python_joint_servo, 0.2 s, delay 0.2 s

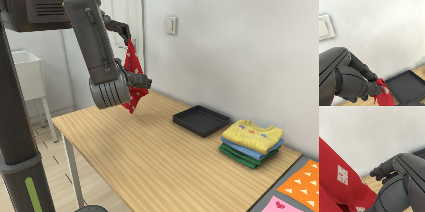R joints 4 16 -56 96 -48 -43 142, 446 44 970, 48 72 -50, 83 -56 0, 69, tips 13 -1 105, 17 80 107, 3 81 105, -10 80 102, -23 84 88. L joints 112 53 -147 132 164 31 -28, 437 101 1151, 6 -59 -80, -97 15 -18, 0, tips 13 -36 105, 17 -45 106, 3 -37 104, -11 -38 102, -23 -40 92. Torso joints 942. Base. Camera -179 -772 1311, 62 67 -42, 73 -68 -1
right.servo_j([0.073, 0.272, -0.981, 1.669, -0.846, -0.752, 2.480])
right.gripper.move(0.069)
right.move_thumb(0.013, -0.001, 0.105)
right.move_index(0.017, 0.080, 0.107)
right.move_middle(0.003, 0.081, 0.105)
right.move_ring(-0.010, 0.080, 0.102)
right.move_little(-0.023, 0.084, 0.088)
left.servo_j([1.949, 0.925, -2.560, 2.309, 2.858, 0.539, -0.493])
left.gripper.move(0.000)
left.move_thumb(0.013, -0.036, 0.105)
left.move_index(0.017, -0.045, 0.106)
left.move_middle(0.003, -0.037, 0.104)
left.move_ring(-0.011, -0.038, 0.102)
left.move_little(-0.023, -0.040, 0.092)
torso.move(0.942)
base.move(0.000, 0.000, 0.000)

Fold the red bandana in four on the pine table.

right.servo_j([0.058, 0.197, -0.969, 1.639, -0.882, -0.861, 2.460])
right.gripper.move(0.065)
right.move_thumb(0.013, 0.002, 0.104)
right.move_index(0.017, 0.085, 0.105)
right.move_middle(0.003, 0.076, 0.105)
right.move_ring(-0.010, 0.077, 0.102)
right.move_little(-0.023, 0.081, 0.090)
left.servo_j([1.950, 0.924, -2.561, 2.309, 2.860, 0.539, -0.493])
left.move_thumb(0.016, -0.066, 0.090)
left.move_index(0.016, -0.027, 0.099)
left.move_middle(0.005, -0.031, 0.101)
left.move_little(-0.023, -0.041, 0.092)
